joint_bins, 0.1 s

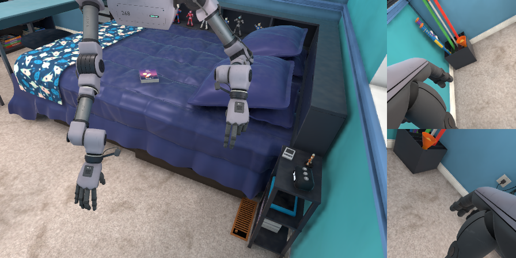R joints 35 -8 31 164 30 -166, 620 -61 -25, 0 0 -100, 100 0 0, 96, tips 15 -12 123, 26 105 124, 5 106 125, -16 106 122, -40 102 103. L joints -8 43 120 31 -69 22, 450 414 212, 0 0 -100, -100 0 0, 96, tips 15 12 123, 26 -105 124, 5 -106 125, -11 -40 67, -27 -37 60. Torso joints 370. Base. Camera 1173 309 810, -77 -3 -63, -10 99 7

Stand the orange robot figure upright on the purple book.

128 128 128 128 128 128 255 128 128 128 128 128 128 128 128 128 128 128 128 128 128 128 128 130 121 124 131 134 238 128 125 128 128 131 128 128 131 128 128 128 128 128 128 128 128 128 128 128
